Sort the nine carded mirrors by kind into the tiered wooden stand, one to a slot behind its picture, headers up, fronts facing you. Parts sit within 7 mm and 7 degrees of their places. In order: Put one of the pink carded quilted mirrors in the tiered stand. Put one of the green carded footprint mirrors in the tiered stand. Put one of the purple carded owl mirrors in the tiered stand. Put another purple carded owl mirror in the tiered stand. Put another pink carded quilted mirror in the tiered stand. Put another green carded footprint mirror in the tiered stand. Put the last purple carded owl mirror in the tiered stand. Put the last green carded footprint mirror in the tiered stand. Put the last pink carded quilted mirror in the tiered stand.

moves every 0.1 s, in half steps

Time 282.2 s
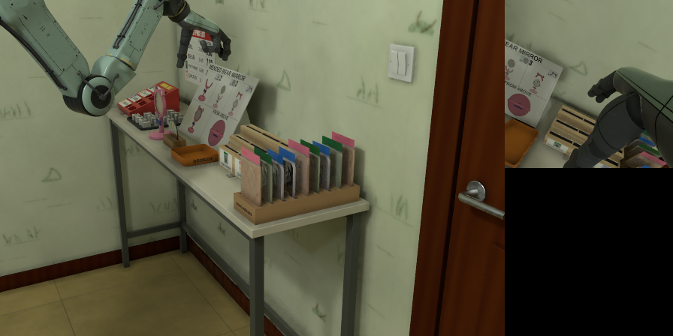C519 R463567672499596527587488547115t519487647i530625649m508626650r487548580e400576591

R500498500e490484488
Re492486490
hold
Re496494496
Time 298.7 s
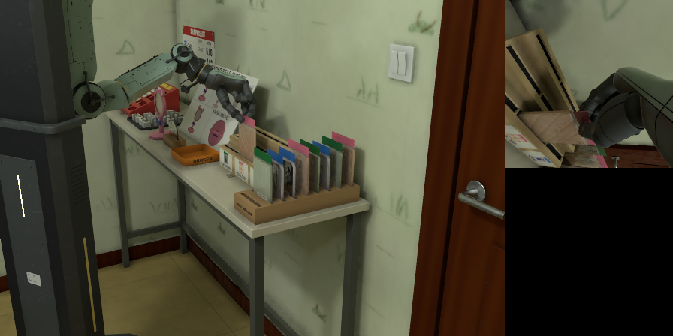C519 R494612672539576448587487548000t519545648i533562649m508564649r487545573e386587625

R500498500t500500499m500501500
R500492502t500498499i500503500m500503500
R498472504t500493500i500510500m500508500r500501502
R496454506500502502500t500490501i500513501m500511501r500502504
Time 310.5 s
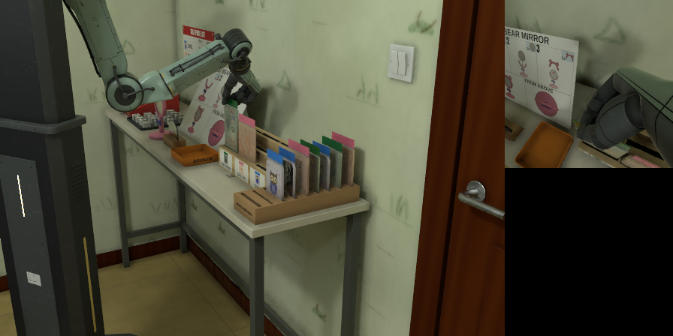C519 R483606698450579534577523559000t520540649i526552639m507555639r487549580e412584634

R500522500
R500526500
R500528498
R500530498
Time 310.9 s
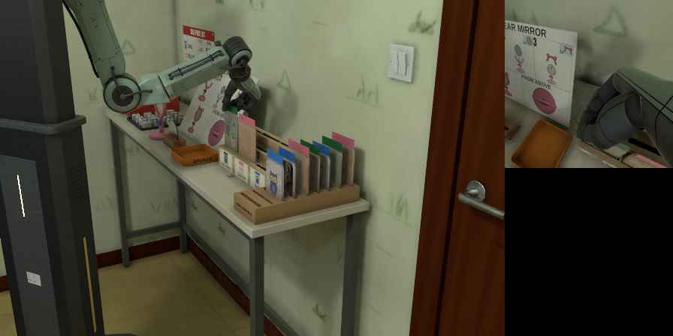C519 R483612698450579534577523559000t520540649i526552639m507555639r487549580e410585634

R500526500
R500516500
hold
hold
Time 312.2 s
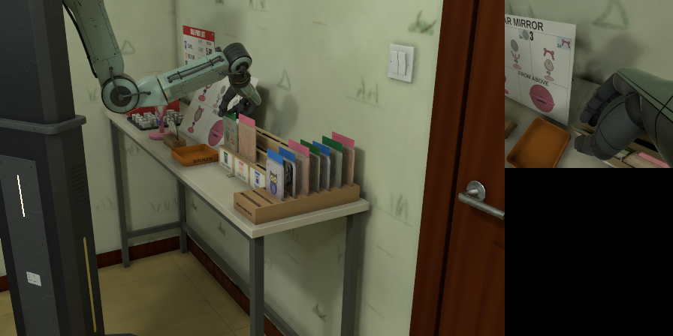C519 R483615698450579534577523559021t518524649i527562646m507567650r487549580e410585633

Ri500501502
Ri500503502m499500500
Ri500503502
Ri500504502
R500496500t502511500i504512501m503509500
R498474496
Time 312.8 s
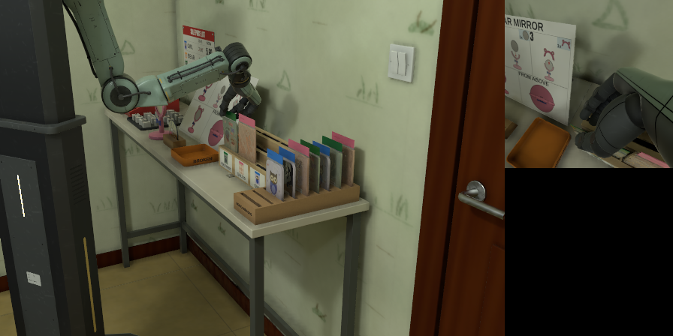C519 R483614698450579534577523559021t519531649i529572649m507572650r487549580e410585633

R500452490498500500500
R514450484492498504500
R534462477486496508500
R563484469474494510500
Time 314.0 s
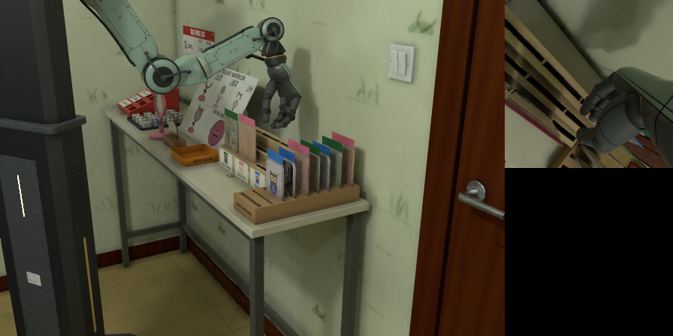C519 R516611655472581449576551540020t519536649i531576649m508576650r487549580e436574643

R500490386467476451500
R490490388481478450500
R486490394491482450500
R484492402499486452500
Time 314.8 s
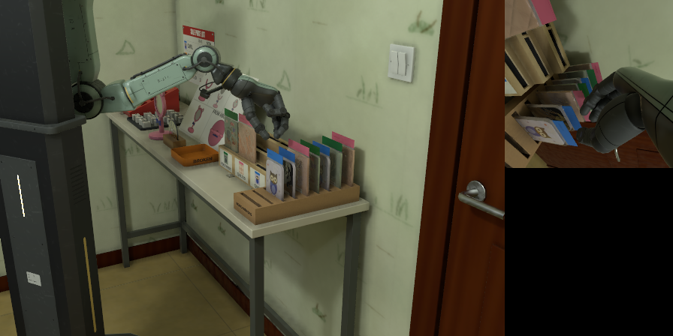C519 R513609615535579450585496553020t519536649i531576649m508576650r487549580e389587627

R492508474506498484500
R498502492500500494500
hold
R500500500
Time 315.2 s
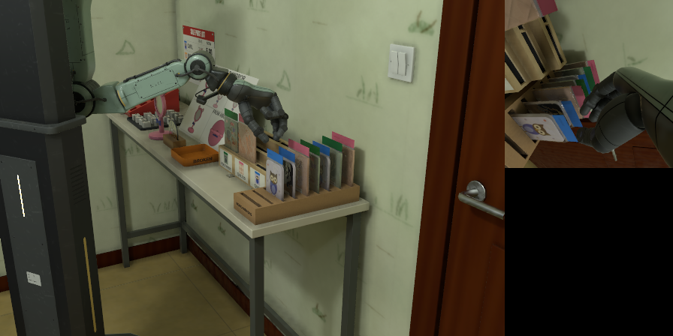C519 R513610613539578451584492553020t519536649i531576649m508576650r487549580e384587628

R498506498t500502500m500499500
R500528494t500505500i500496500m500495500
R502550488
R504556488t500504500i500496500m500495500
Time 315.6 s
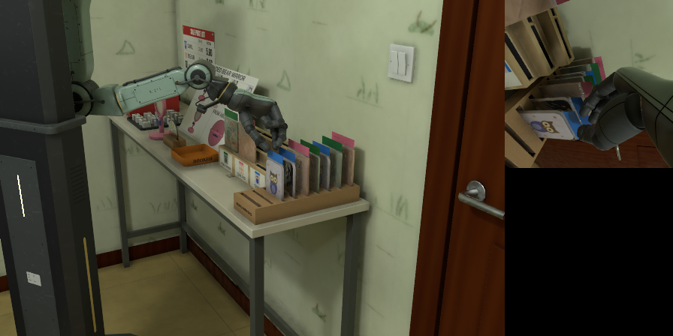C519 R513617611538578451584492553012t520541649i531573650m508572650r487549580e383587628

R504548492502500500500t500504500i500496500m500495500
R500528496t500504500i500496500m500495500
Rt500504500i500496500m500495500
Rt500504500i500496500m500495500
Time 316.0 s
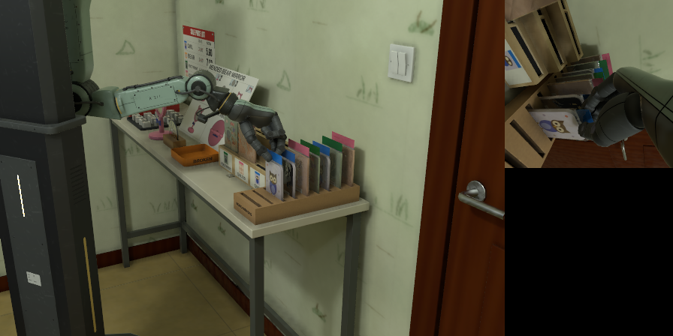C519 R513622611538579451584492553002t520546649i531568650m508565650r487549580e383587628

Rt500504500i500496500m500496500
Rt500499500i500496500m500499500
Rt500502499i499500500m500498499
R500498500t501513496i498496498m499493497r500500498
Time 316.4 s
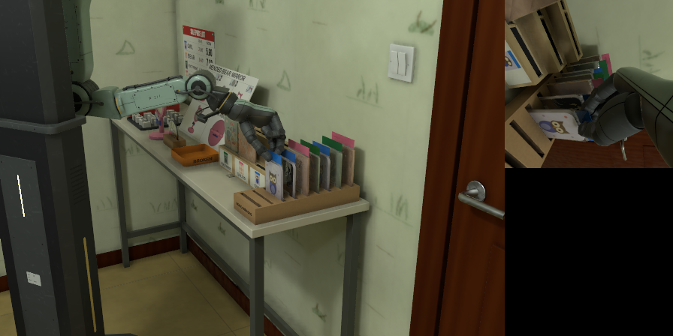C519 R513622611538579451584492553000t520546649i531566650m509564650r487549580e383587628

R500482500t502525490i497491496m498489494r500500496
R502462500t503531486i497487494m498485492
R500446500m499485491r500500496
R498438504r500500497
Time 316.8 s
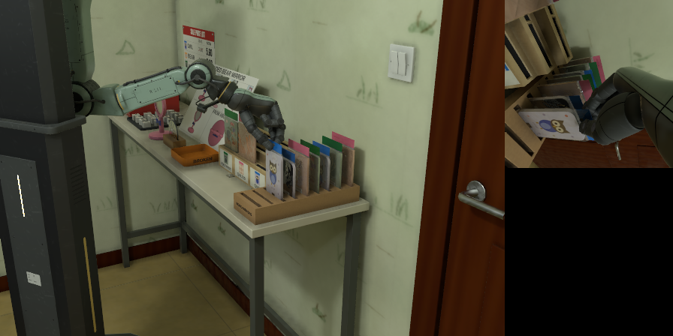C519 R513613611539578451584491553000t520549648i529564649m511563650r487549575e384587628

R490440522t503528487r500500497
R481448544498502500500r500500497
R471462573498504502500
R466474593m495485492r500501497
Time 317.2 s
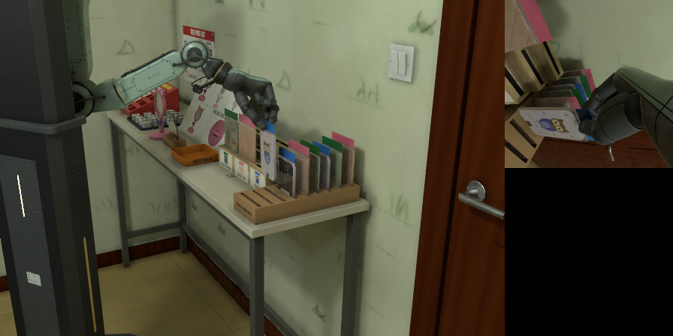C519 R508603623537578450585492552000t521549648i529564649m511563650r487549571e383587627

R476484600
R494492600
R507500582502498500500m504487493r499501498
R511506558502496500500
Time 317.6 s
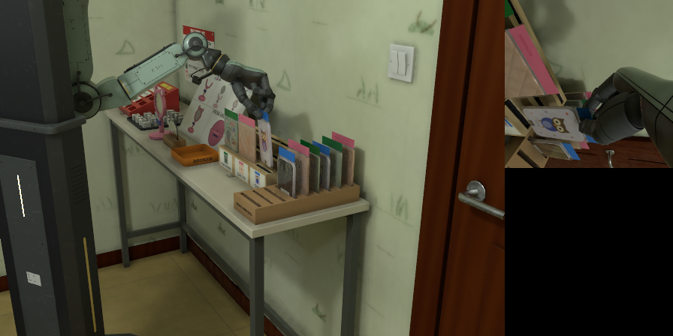C519 R507602642538578450585492552000t521549648i529565649m507562649r486550568e385587626

R509506532t501528487i499486494r500502498
hold
hold
Rt497528487i496488495
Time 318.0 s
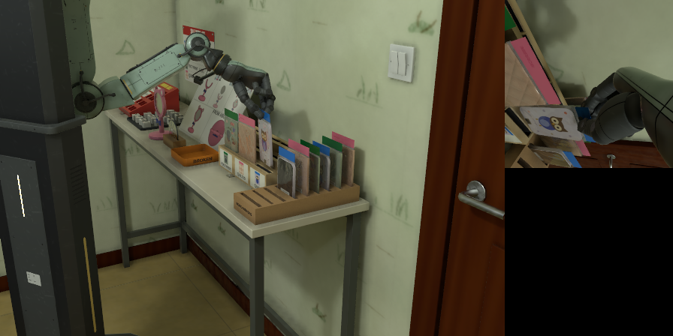C519 R508602645538578451584492553000t523549648i532565649m511562650r487552567e387587627

Ri496488495r499498503
hold
Rr500498503
Rr501497502
hold
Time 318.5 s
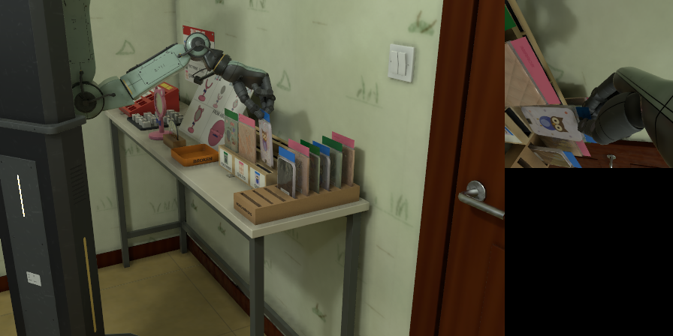C519 R508602645538578451584492553000t523549648i530565649m511562650r487547571e387587627

Rr500497502
Rm496486492r500497502
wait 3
R498504502496492502500
R496506502494484506500
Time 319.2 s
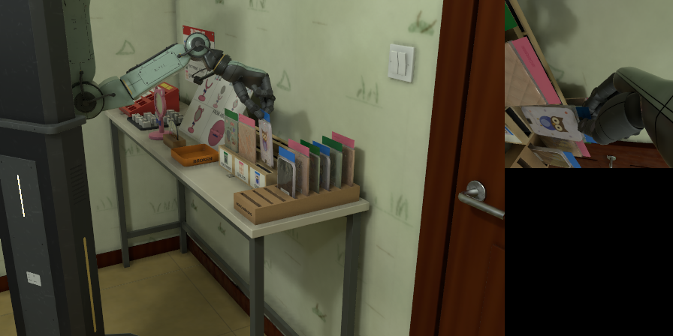C519 R508603645539578451583493555000t523549648i530565649m511562650r487545573e387587627

R496506502494484506500
R498504502496486506500
R498502502496490504500
R498502500498494502500
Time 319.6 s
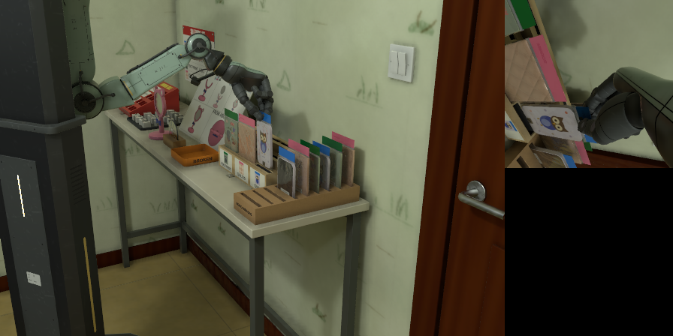C519 R507604646541578452577499564000t523549648i530565649m511562650r487545573e387587627

R498504500500498502500
R500504500
R500504500
R500506500
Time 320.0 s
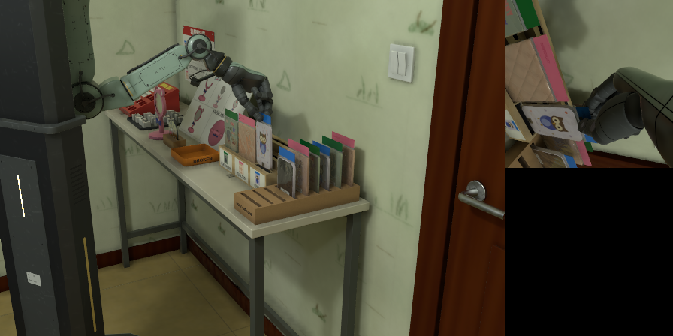C519 R507605646540578453576500565000t523549648i530565649m511562650r487545573e387587627

R500510500
R500512500
R500518500
R500522500
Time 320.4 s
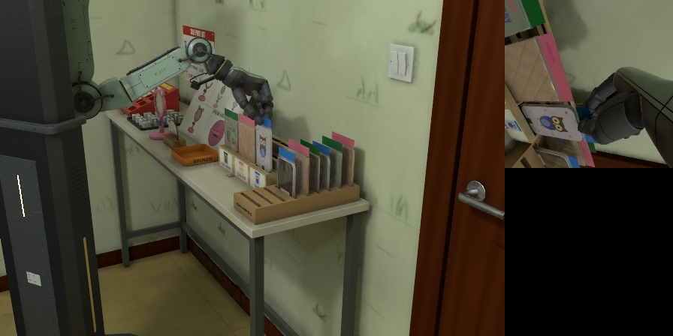C519 R507607646540578453576500564000t523549648i530565649m511562650r487545573e386587626

R498526500
R498530500
R500530500
R500528500
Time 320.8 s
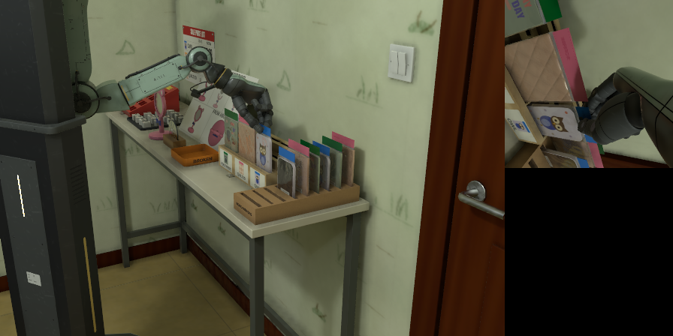C519 R507614646540578452577500564000t523549648i530565649m511562650r487545573e384587626

R500516500
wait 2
Rt498521491i498491496m497489494r500498502
R500502502t499507497i499497499m499496498r500499501
Rt500499500i500501500m500501500r500501499
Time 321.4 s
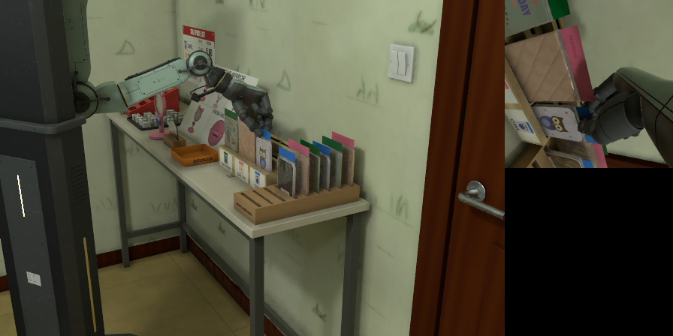C519 R507616646540578453576500564000t522548648i530565649m511562650r487543575e383587626

R500500500
R500498500i500501500m500501500
R500494500t500500499i500501500m500501500
R498472504t500498500i500503500m500503500
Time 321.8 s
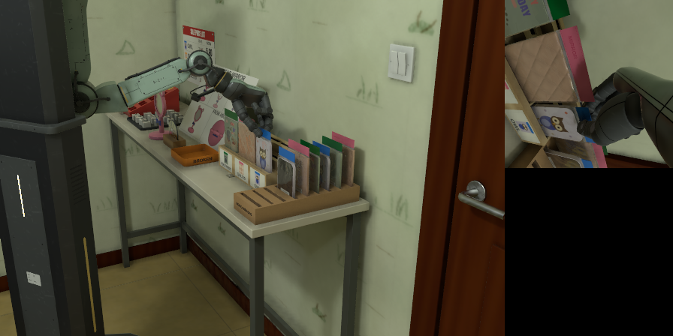C519 R507615646540578453576500564000t523547648i530567649m511564650r487545573e383587626

R496450506500502500500t499493500i500508500m500508499r500501502
R502448496498514506500t498489500i500510500m500513500r500502504
R510460482496530516500t498489500i500510500m500512500r500502505
R517476466500546524500t498493500m498507500r500502504
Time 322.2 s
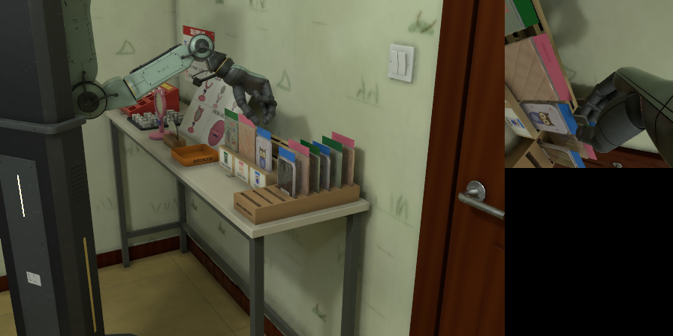C519 R507606644531580448583504556021t521536648i530578649m511576650r487547577e391587628

R523490456504560528500i500502500
R525498450511566530500i500499500m498501500
R525500450516566528500t499500501r500501501
R523502452522566524500
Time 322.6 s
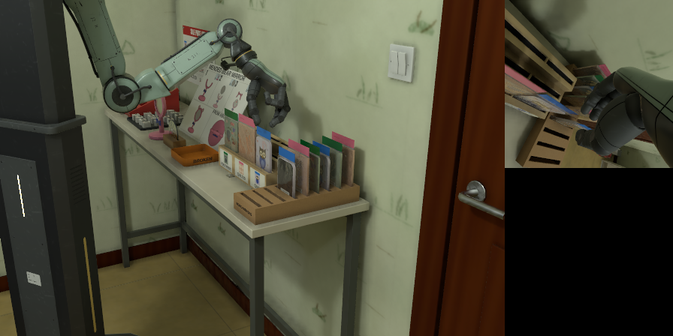C519 R510605634489586450597521514027t520533648i530579649m508579649r487548579e413584634

R519506456528566520500
R519508460532564515500
R517508464536562509500
R515510468538562503500
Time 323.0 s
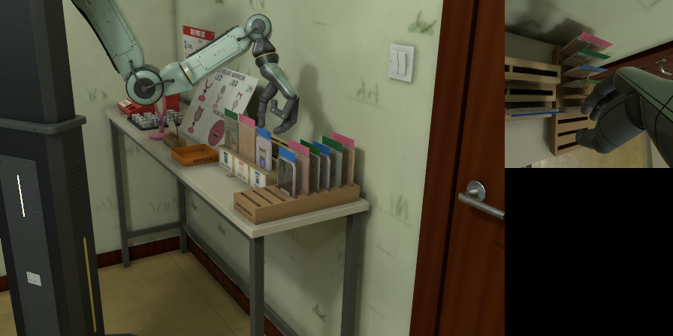C519 R513607627462591486590534474026t519534649i530579649m508579649r487549580e429579631

R514510472538562499500
R512508474536564493500
R510508476534564489500
R508508480530564487500
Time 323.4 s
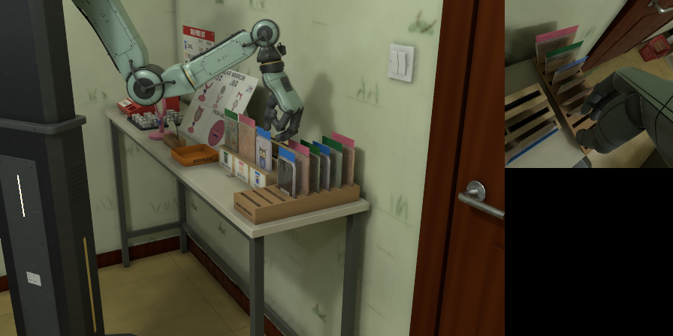C519 R516609623469590530572543445026t519534649i530579649m508579649r487549580e431578624

R506504482526566486500
R504500484522568484500
R504500486516570484500
R504498486512572484500
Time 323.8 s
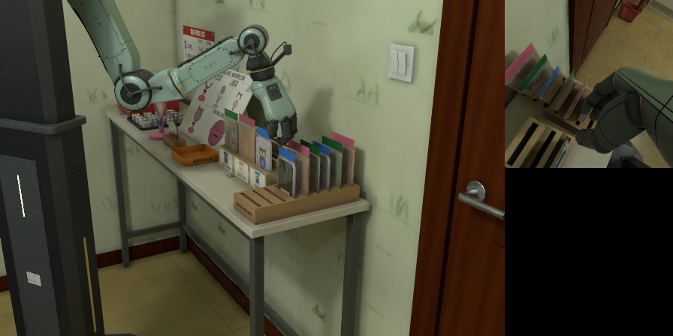C519 R519609620502585553542548423026t519534649i530579649m508579649r487549580e423581622

R502498488508572484500
R502500490502572484500
R502500490496572486500
R500500492492570486500
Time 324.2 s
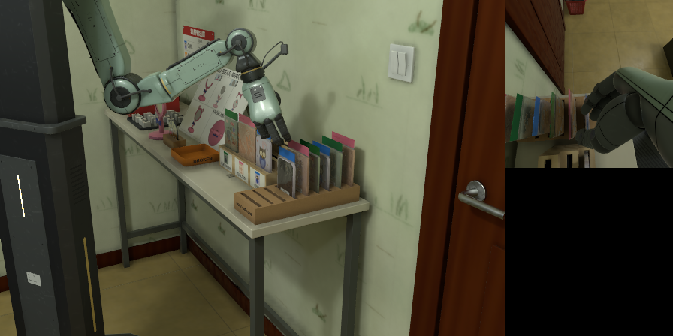C519 R521609617539581543501547412026t519534649i530579649m508579649r487549580e415584625

R498502494488570488500
R498502494484572490500
R498502494480570492500
R496502496478568492500
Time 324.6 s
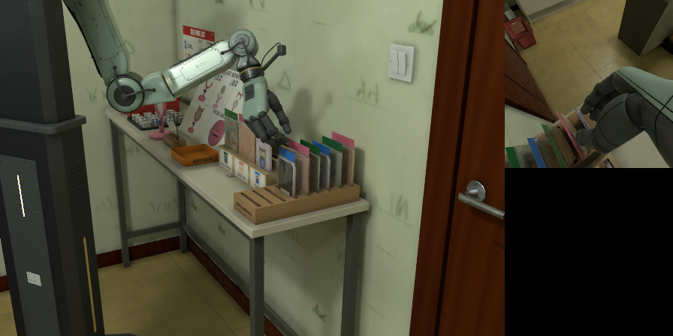C519 R521609614560580506458538418026t519534649i530579649m508579649r487549580e417583630

R494506496478564494500
R494510498480552498500
R496512498486538500500
R498508498492520500500
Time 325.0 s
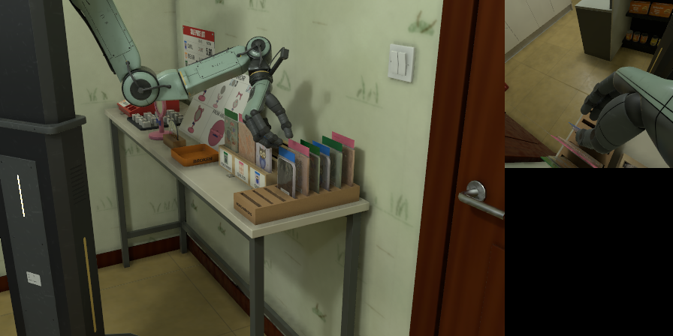C519 R520611612558576471429529436026t519534649i530579649m508579649r487549580e425580635

hold
hold
hold
Rt499492500i498493500m497490498
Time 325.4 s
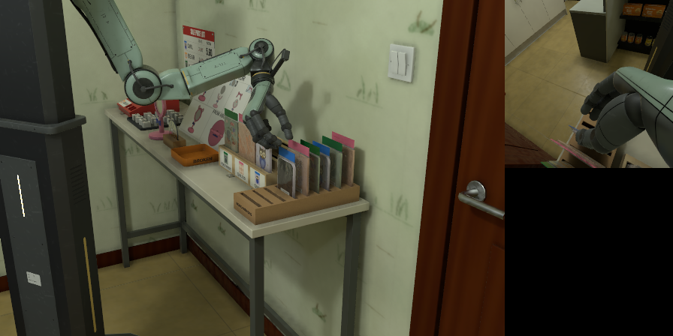C519 R520611611557576468428528437026t519534649i530579649m508579649r487549580e426580635

Ri498488496m497488495
Ri498487496m498488495
Ri499488495m500488493
Ri499489495m501489494
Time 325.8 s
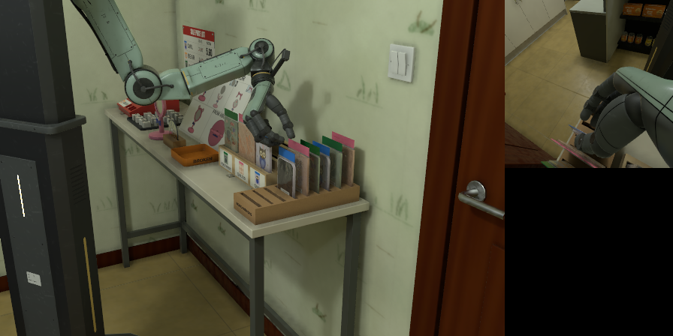C519 R520611611557576468428528437018t518526649i528564645m505564643r487549580e426580635

Ri499489495m501490494
Ri499490496m501493496
hold
Rm500498499
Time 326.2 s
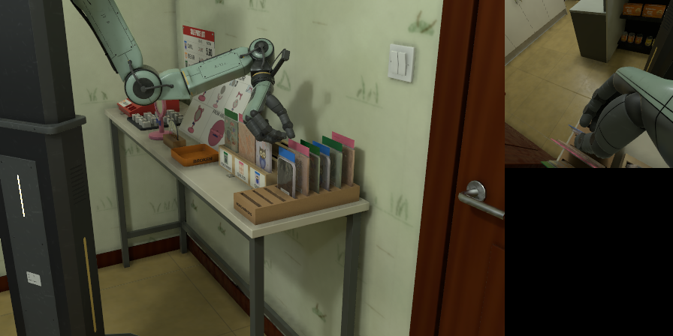C519 R520611611557576468428528437007t518526649i527551640m507553637r487549580e426580635

Ri500499499
hold
hold
R500526498500502500500
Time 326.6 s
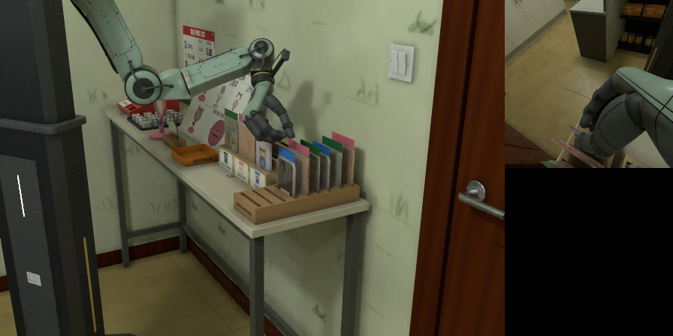C519 R520611611557576468428528437006t518526649i527550639m506552637r487549580e426580635

R500552496
R502556494
R504546494
R506528498
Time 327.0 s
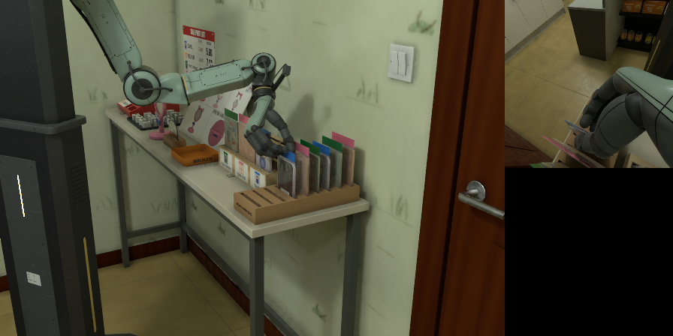C519 R521622610557576468427528438006t518526649i527550639m506552637r487549580e425580635

R508510504
hold
hold
hold
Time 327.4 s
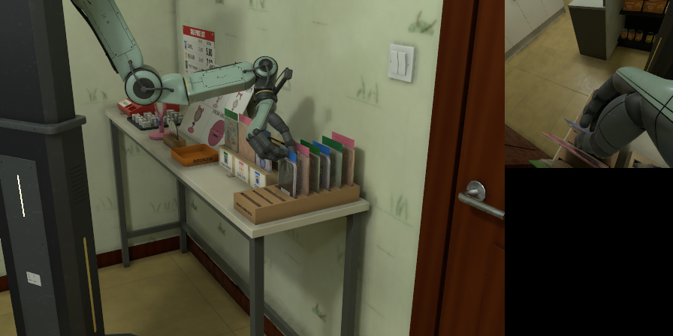C519 R522623611557576468427528438006t518526649i527550639m506552637r487549580e426580635

Rt501512501
R500500500t502518499
Rt502520498
Rt504523494
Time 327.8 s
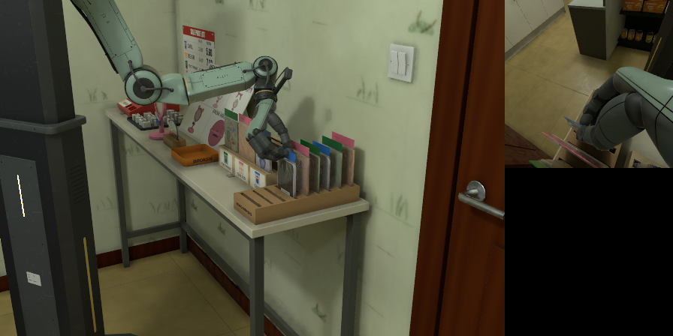C519 R522623611557576468427528438000t520538650i527552639m506553637r487549580e426580635

Rt504526492
Rt504526491i500496498m500496498
Ri500493496m500493496
Ri499491495m500491495
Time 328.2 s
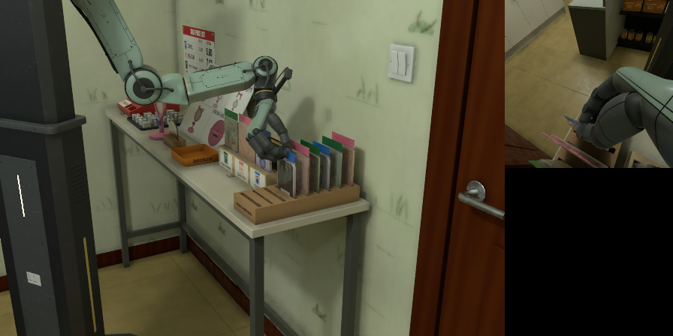C519 R522623611557576468427528438000t521540649i528554641m507555638r487549580e426580635

hold
hold
R496482498
R494462496
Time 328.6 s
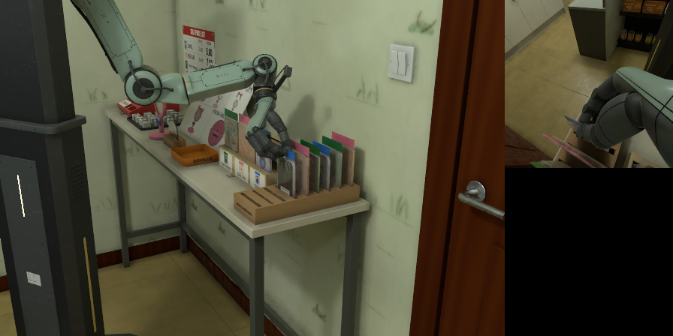C519 R521621610557576468427528438000t521540649i528553641m506555638r487549580e426580635

R492448494
R490442494500496500500
R490442492498480500500
R490446492496460500500
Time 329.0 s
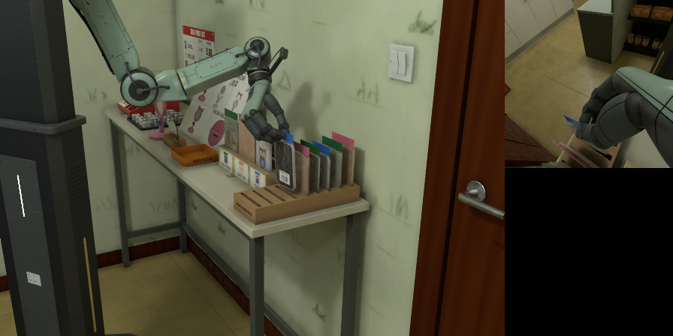C519 R519608609560576474434527430000t521540649i528553640m506554638r487549580e423581634

R486448492494444502500
R486448494494434504500
R488444502496432504500
R488440510498432504500
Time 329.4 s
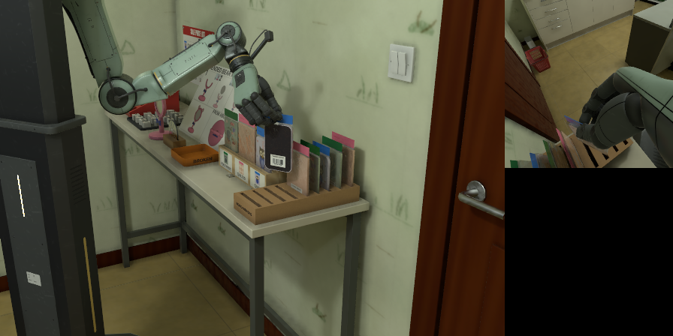C519 R516596610563578503475524406000t521540649i528553640m506554638r487549580e410585630

R492438516498430506500
R494436520498430506500
R496440524498432504500
R500446528498432502500
